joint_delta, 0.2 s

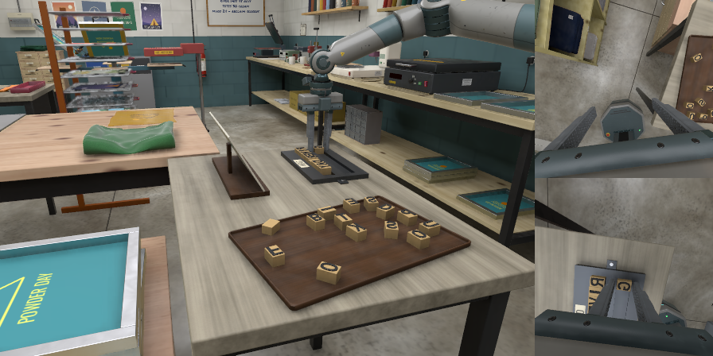R joints 55 112 -86 75 -68 66 -107, 185 -880 27, 0 0 -100, -91 41 0, 41. L joints 101 3 -82 85 -80 99 -97, 565 -98 219, 0 0 -100, 0 -100 0, 128. Torso joints 682. Base. Camera 1047 -86 361, -59 -72 -35, -77 64 -1

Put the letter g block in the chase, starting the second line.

R497507514504498512501505 L500500500500500500500500 B500500500
